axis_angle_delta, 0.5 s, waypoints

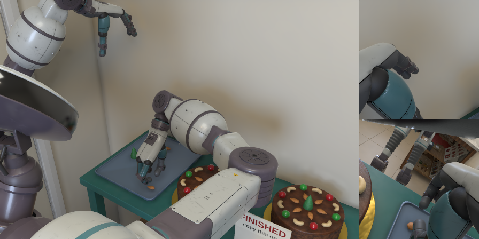R 637 111 902, -5 1 -100, -100 6 5, 10, tips 24 36 134, 26 80 135, 9 54 93. L 790 345 1289, 22 -1 -98, -97 12 -22, 119, tips 22 14 152, 30 -130 154, 6 -130 154. Camera -131 -520 1726, 71 48 -52, 55 -84 -2

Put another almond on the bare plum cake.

right position: -0.2 1.4 -2.6; rotation: 0.01 -0.02 1.00 8.8; gripper: 1.0; thumb: 0.0 0.0 0.0; index: 0.0 0.0 0.0; middle: 0.0 0.0 0.0
left position: 0.0 0.0 0.0; rotation: -0.82 -0.52 -0.25 0.1
